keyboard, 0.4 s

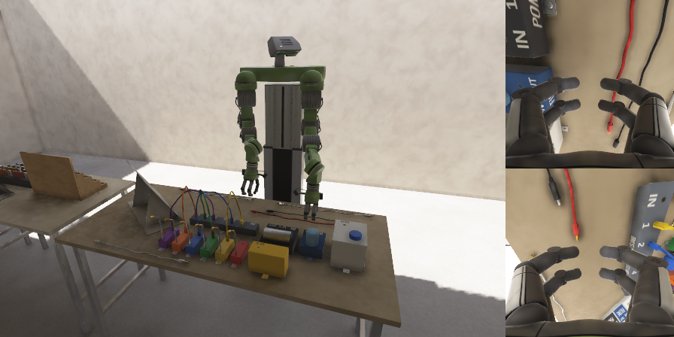R -37 711 1370, -11 99 -13, -38 -16 -91, 26, tips 19 -21 130, 18 21 130, -18 21 131, -18 -21 131. L 260 763 1213, -4 100 -6, 31 7 95, 26, tips 18 21 131, 18 -21 131, -18 -21 131, -18 21 131. Base. Camera 827, -1 38 93, 100 3 0

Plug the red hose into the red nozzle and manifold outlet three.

R> d11 f21 w5 i6 q2 l1 L> d100 r12 w6 i1 l3 x1
